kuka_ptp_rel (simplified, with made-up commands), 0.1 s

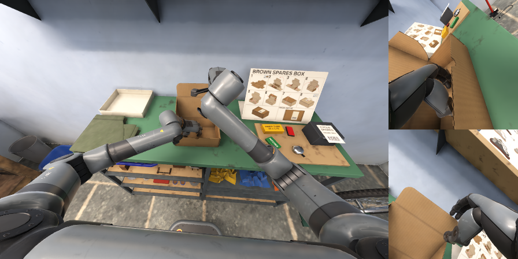R joints 39 21 -37 115 -7 -84 50, 619 -36 300, 49 1 -87, 87 3 49, 42, tips 17 18 124, 26 76 125, 6 76 125, -15 76 121. L joints 35 43 -55 104 45 -47 -11, 573 52 21, 25 7 -97, -38 93 -3, 52, tips 17 -13 124, 27 -81 125, 6 -81 124, -16 -82 121. Torso joints 717. Base. Head 4 50. Camera 122 7 608, 64 4 -76, 7 -100 0

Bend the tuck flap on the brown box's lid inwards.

R: PTP_REL {A1 -0.29, A2 -0.12, A3 -0.33, A4 -1.89, A5 -0.46, A6 2.01, A7 0.49}
R: GRIP(42.1)
L: GRIP(59.6)
L: SET_thumb({thumb_x 0.0, thumb_y 0.9, thumb_z -1.1})
